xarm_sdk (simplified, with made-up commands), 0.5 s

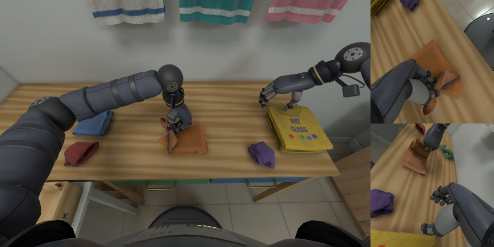R 495 -324 943, 0 0 -100, 24 97 0, 60, tips 15 9 124, 21 84 125, 4 84 125, -13 84 122, -28 87 109. L 440 50 872, -6 51 -86, -7 86 51, 2, tips 15 -33 125, 23 -50 125, 3 -51 125, -12 -47 122, -28 -49 110. Base. Head 0 54. Camera 123 0 1355, 58 0 -81, 0 -100 0
right.set_servo_cartesian([494.8, -323.8, 942.7, 180.0, 0.1, 165.9])
right.set_gripper_position(531)
right.move_thumb(14.8, 9.1, 124.1)
right.move_index(20.8, 84.0, 125.2)
right.move_middle(4.1, 84.3, 125.0)
right.move_ring(-12.7, 84.3, 122.0)
right.move_little(-27.8, 87.1, 109.0)
left.set_servo_cartesian([440.0, 49.8, 871.6, 149.4, -0.8, -175.2])
left.set_gripper_position(20)
left.move_thumb(15.4, -33.1, 125.1)
left.move_index(22.8, -49.9, 125.3)
left.move_middle(3.3, -51.0, 124.7)
left.move_ring(-12.4, -47.2, 121.5)
left.move_little(-27.6, -48.7, 109.6)
base.move(0.0, 0.0, 0.0)
head.move(0.1, 54.4)

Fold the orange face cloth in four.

right.set_servo_cartesian([494.7, -324.0, 942.7, 179.9, 0.1, 165.8])
right.move_thumb(14.8, 9.2, 124.2)
right.move_index(20.8, 84.2, 125.2)
right.move_middle(4.1, 84.2, 125.0)
right.move_ring(-12.7, 84.5, 122.0)
right.move_little(-27.7, 86.4, 108.9)
left.set_servo_cartesian([443.3, 8.7, 871.3, 138.7, -0.6, -174.9])
left.set_gripper_position(0)
left.move_thumb(19.0, -66.5, 110.4)
left.move_index(18.8, -32.7, 118.3)
left.move_middle(4.4, -43.6, 120.8)
left.move_ring(-12.1, -46.6, 121.9)
left.move_little(-27.9, -49.5, 109.5)
